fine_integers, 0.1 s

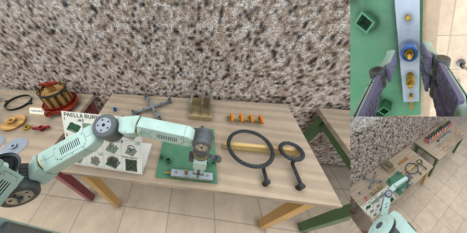R 435 -636 77, 0 0 -100, -100 2 0, 34. Base. Camera 97 -599 785, 68 12 -72, 15 -99 -3
43510,-63632,7699,21974,-22407,1,3351,0,0,0

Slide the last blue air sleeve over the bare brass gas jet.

44610,-62633,9899,21983,-22402,-20,3354,1,-4,0
